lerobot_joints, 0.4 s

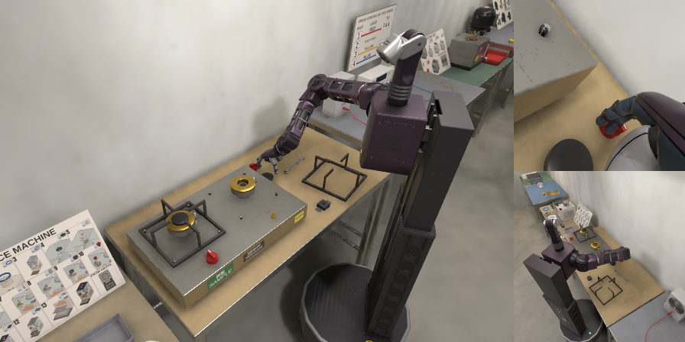R joints 81 39 -125 105 26 -62 114, 495 -164 58, 0 0 -100, 96 -27 0, 74, tips 13 -4 104, 20 82 105, 5 82 105, -9 34 55, -18 33 50. Torso joints 744. Base. Camera 187 1077 1030, 22 -76 -61, -96 -28 0
{"j1.pos": 80.7, "j2.pos": 39.3, "j3.pos": -124.7, "j4.pos": 105.0, "j5.pos": 26.0, "j6.pos": -62.1, "j7.pos": 114.0, "grip.pos": 92, "thumb_x.pos": 12.8, "thumb_y.pos": -4.3, "thumb_z.pos": 104.3, "index_x.pos": 19.8, "index_y.pos": 82.4, "index_z.pos": 105.1, "middle_x.pos": 5.2, "middle_y.pos": 82.4, "middle_z.pos": 105.3, "ring_x.pos": -8.7, "ring_y.pos": 34.0, "ring_z.pos": 55.1, "little_x.pos": -17.9, "little_y.pos": 32.5, "little_z.pos": 50.0, "t1.pos": 744.4, "forward.pos": 0.0, "left.pos": 0.0, "turn_left.pos": 0.0}

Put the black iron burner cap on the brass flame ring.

{"j1.pos": 79.0, "j2.pos": 38.5, "j3.pos": -124.4, "j4.pos": 103.1, "j5.pos": 25.1, "j6.pos": -61.7, "j7.pos": 114.7, "grip.pos": 92, "thumb_x.pos": 12.9, "thumb_y.pos": -4.2, "thumb_z.pos": 104.3, "index_x.pos": 19.8, "index_y.pos": 82.6, "index_z.pos": 105.1, "middle_x.pos": 5.2, "middle_y.pos": 82.6, "middle_z.pos": 105.3, "ring_x.pos": -8.7, "ring_y.pos": 33.8, "ring_z.pos": 55.2, "little_x.pos": -17.3, "little_y.pos": 32.6, "little_z.pos": 49.4, "t1.pos": 744.4, "forward.pos": 0.1, "left.pos": 0.1, "turn_left.pos": 0.0}
